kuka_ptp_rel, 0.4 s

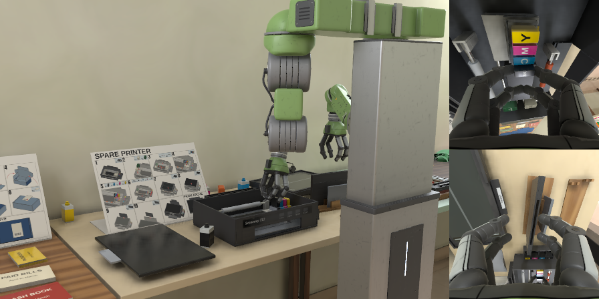R joints 29 -11 83 40 122 145 -86, 465 -409 197, 0 0 -100, -100 1 0, 47, tips 19 -32 146, 18 31 147, -18 31 146, -18 -31 146. L joints -40 -5 77 17 43 -138 90, 399 -21 94, -15 31 -94, -99 0 15, 26, tips 18 20 145, 18 -22 146, -18 -5 141, -18 5 141. Torso joints 747. Base. Camera -897 1076 567, 81 -56 -17, -57 -82 0

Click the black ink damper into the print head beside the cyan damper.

R: PTP_REL {A1 0.00, A2 0.12, A3 0.91, A4 -0.68, A5 -0.61, A6 0.77, A7 -0.61}
R: GRIP(46.8)
L: PTP_REL {A1 -0.03, A2 0.38, A3 -1.16, A4 0.44, A5 -0.41, A6 0.62, A7 -0.35}
L: GRIP(11.3)
SET_torso({t1 -4.9})
